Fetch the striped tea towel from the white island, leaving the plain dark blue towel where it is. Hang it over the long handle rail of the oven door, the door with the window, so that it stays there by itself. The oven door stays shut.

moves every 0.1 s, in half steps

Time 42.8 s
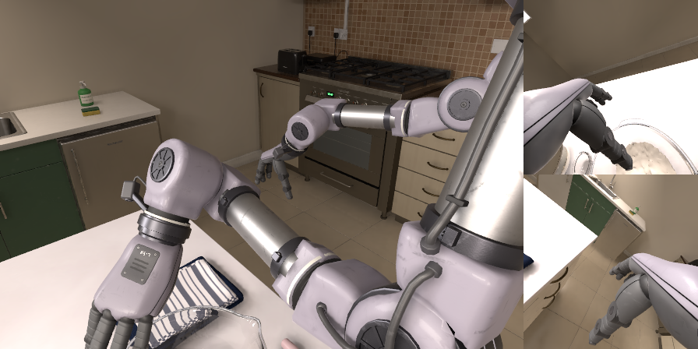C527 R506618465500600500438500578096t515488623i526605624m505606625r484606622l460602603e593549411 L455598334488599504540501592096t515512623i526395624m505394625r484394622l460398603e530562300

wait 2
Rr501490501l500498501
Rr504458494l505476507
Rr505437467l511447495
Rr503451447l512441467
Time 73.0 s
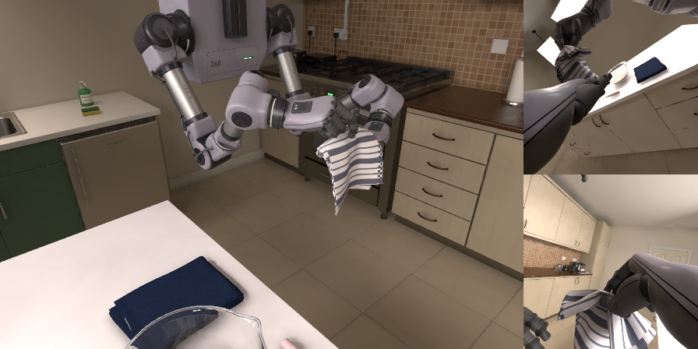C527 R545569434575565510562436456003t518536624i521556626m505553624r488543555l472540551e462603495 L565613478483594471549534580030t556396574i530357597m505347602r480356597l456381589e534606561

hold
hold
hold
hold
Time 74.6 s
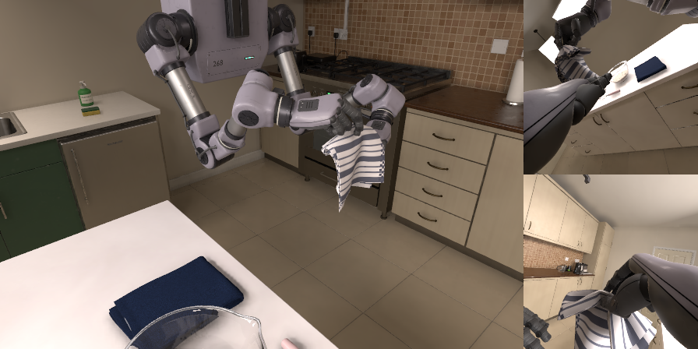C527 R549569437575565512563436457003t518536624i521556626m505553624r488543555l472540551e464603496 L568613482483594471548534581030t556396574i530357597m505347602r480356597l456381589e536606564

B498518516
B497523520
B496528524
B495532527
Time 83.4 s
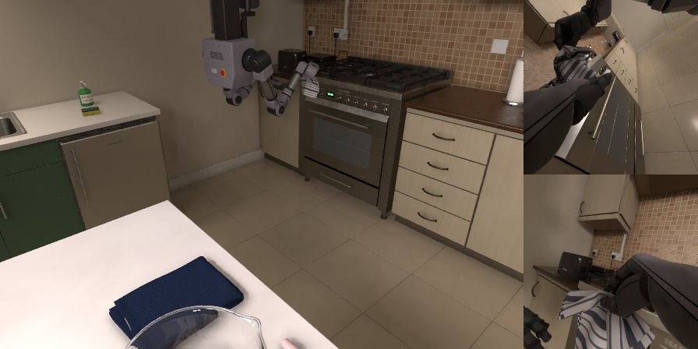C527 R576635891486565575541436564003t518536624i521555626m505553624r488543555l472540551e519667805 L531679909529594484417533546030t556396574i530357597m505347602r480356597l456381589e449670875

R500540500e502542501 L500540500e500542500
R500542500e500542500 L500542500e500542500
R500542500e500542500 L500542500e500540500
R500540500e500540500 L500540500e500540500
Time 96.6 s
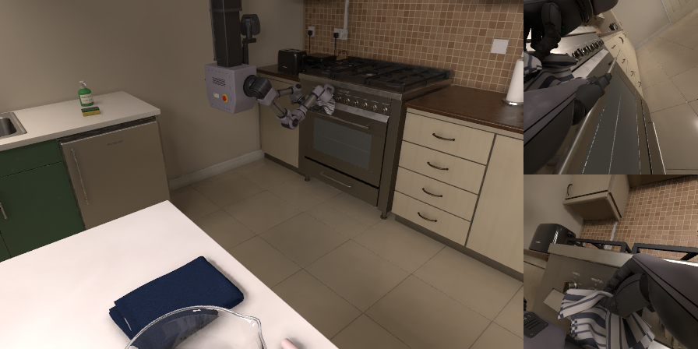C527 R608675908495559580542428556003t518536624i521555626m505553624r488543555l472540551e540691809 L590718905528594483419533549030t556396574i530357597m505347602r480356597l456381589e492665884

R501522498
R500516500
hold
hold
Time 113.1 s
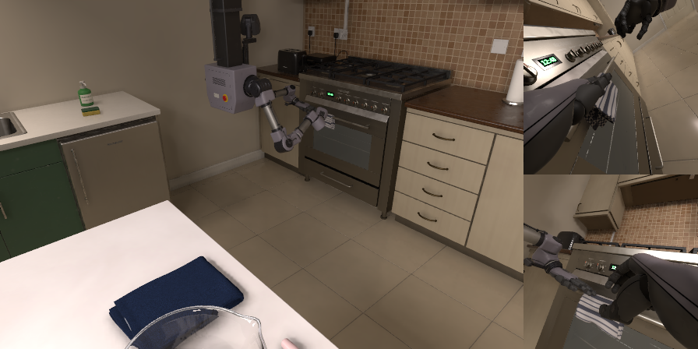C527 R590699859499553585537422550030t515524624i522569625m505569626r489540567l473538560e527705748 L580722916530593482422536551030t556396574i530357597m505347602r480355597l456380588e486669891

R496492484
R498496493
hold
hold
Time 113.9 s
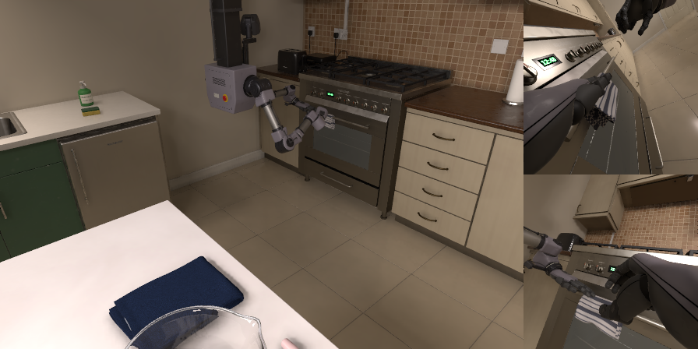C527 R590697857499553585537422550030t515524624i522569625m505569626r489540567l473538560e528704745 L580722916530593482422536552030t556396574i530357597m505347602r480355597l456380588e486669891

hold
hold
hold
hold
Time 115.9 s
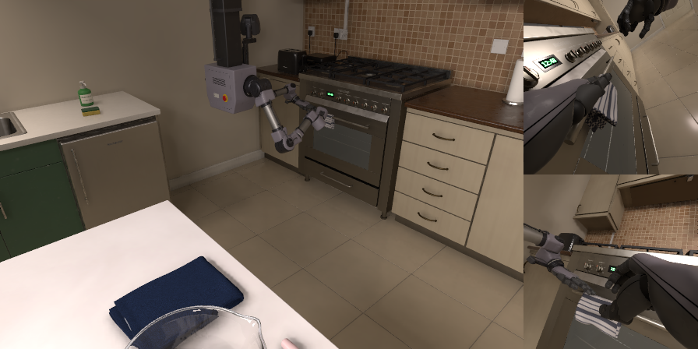C527 R590698857499553585537422550030t515524624i522569625m505569626r489540567l473538560e528704745 L579719915526595482421532552030t556396574i530357597m505347602r481361603l456380588e487670890

L498480499r500499500
L492476498r500496496
L481476495r499494494
L463478490
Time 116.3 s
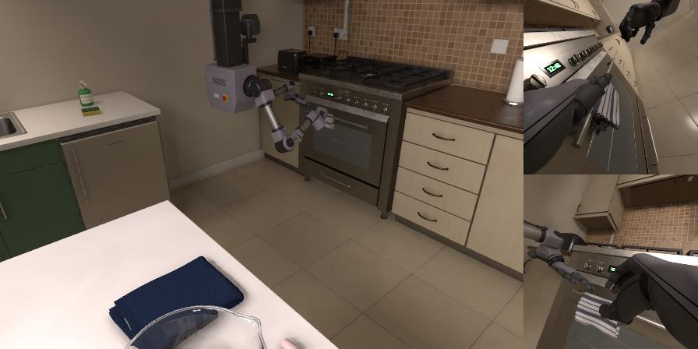C527 R590697857499553585537422550030t515524624i522569625m505569626r489540567l473538560e528704745 L577714915526595482420531552030t556396574i530357597m505347602r480358600l456380588e485674888

L448482485
L432486483
L419490483
L410494487
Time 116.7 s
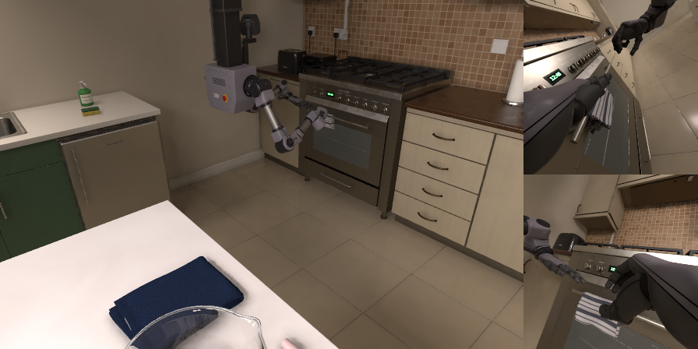C527 R590697857498553585537422550030t515524624i522569625m505569626r489540567l473538560e528703745 L563710912526595483420531552030t556396574i530357597m505347602r480356598l456380588e476688881

L407496490
L417500493
L435502494
L455500498
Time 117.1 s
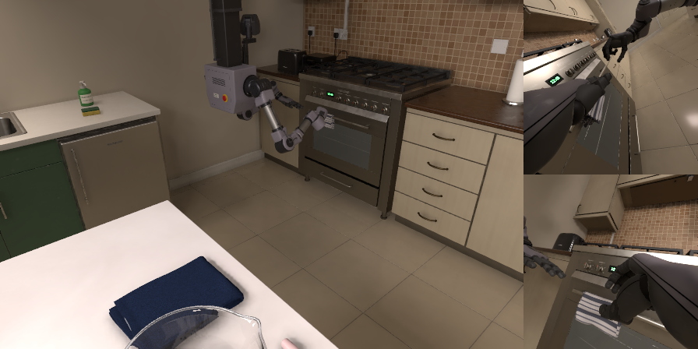C527 R590698857498553585537422550030t515524624i522569625m505569626r489540567l473538560e528703745 L545710910526595483420531551030t556396574i530357597m505347602r480356598l456380588e465698877

L473500499
L487500501
hold
L500500500
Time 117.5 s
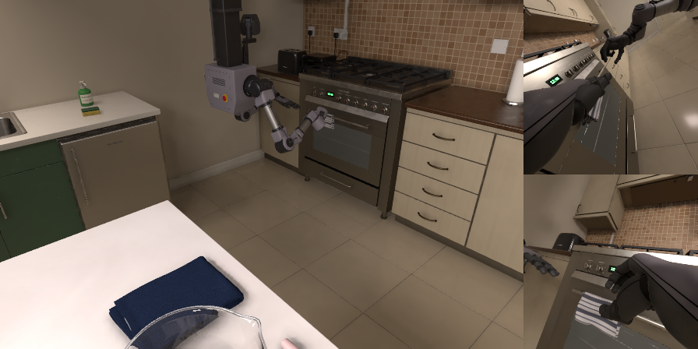C527 R590698857499553585537422550030t515524624i522569625m505569626r489540567l473538560e528704745 L542710910526595482420531552030t556396574i530357597m505347602r480356598l456380588e462699878

hold
hold
hold
hold
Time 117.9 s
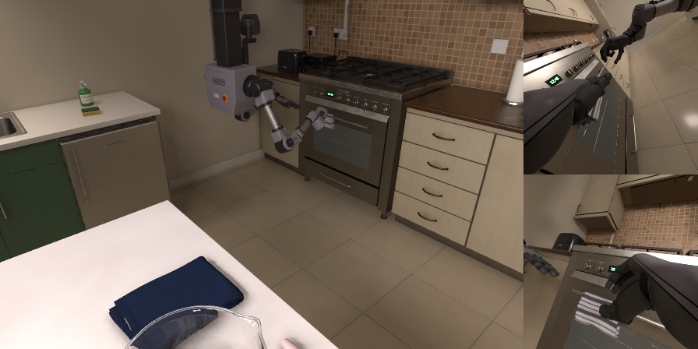C527 R590698857499553585537422550030t515524624i522569625m505569626r489540567l473538560e528704745 L542710910525595482420531552030t556396574i530357597m505347602r480356598l456380588e462699878

hold
hold
hold
hold
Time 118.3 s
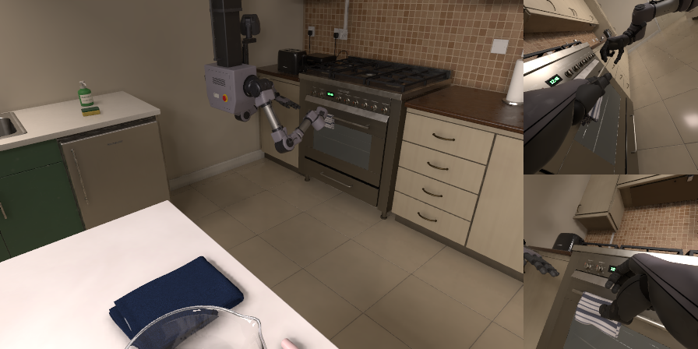C527 R590698857499553585537422550030t515524624i522569625m505569626r489540567l473538560e528704745 L542710910525595482420531552030t556396574i530357597m505347602r480356598l456380588e462699878

done
